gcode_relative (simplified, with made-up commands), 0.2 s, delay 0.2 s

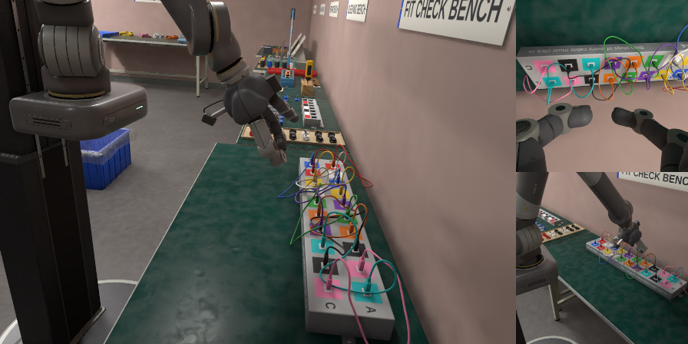R 579 -70 1010, 52 21 -83, -16 98 15, 23, tips 0 -24 158, 30 125 157, 0 22 160, -30 125 157. Base. Camera 689 -799 1280, -20 90 -39, 97 24 6

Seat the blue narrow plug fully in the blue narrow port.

G91 G1 X-8.4 Y50.0 Z4.4 A-0.9 B-0.2 C0.0 S22.1
